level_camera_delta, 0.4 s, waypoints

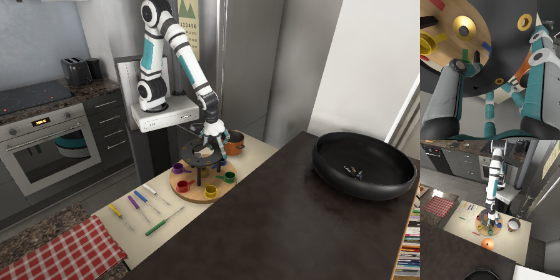R 37 632 920, 18 98 13, 79 -22 57, 45, tips 0 -34 147, 99 -30 140, 18 23 145, -17 22 146, -102 -32 139. Base. Camera 809, 0 55 83, 100 0 0

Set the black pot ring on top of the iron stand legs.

R498502499499500502485t500529484i494500503m502482494r499482493l502499501
